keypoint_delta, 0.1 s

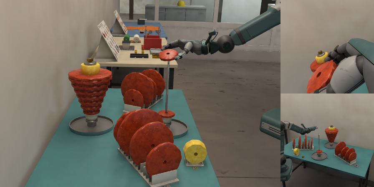R 131 274 1367, -79 37 -49, -58 -19 79, 69, tips 15 3 125, 21 88 125, 3 86 125. Base. Camera 665, 1 31 95, 100 -2 0

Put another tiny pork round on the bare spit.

R518501550462447517496468507t501514500i499489500m501497500 B500500500
